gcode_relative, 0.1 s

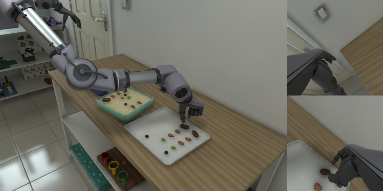R 536 -571 61, 0 0 -100, 100 7 0, 16, tips 15 24 124, 22 69 125, 5 43 74, -11 40 66, -27 37 60. L 454 443 250, 0 0 -100, -100 0 0, 96, tips 15 12 123, 26 -105 124, 5 -106 125, -16 -106 122, -40 -102 103. Base. Camera -62 -1054 613, 52 69 -51, 80 -60 1

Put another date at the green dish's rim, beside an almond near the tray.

T1 G91 G1 X0.5 Y-0.1 Z-1.1 A0.0 B0.0 C0.0 S16.3
